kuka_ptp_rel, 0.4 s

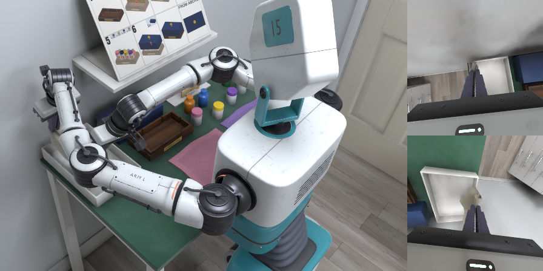R joints 101 -16 -100 66 -100 64 90, 519 224 172, 43 27 -86, -2 96 29, 5. L joints 91 24 -83 53 77 -78 -153, 704 219 173, 36 -1 -93, -4 -100 0, 4. Torso joints 332. Base. Camera -265 753 1194, 42 -58 -70, -76 -64 8

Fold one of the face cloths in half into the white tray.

R: PTP_REL {A1 -3.18, A2 -0.78, A3 -2.85, A4 -0.49, A5 -2.39, A6 -2.14, A7 1.27}
R: GRIP(3.9)
L: PTP_REL {A1 -3.48, A2 0.04, A3 -0.37, A4 0.37, A5 -1.69, A6 3.22, A7 0.80}
L: GRIP(0.0)
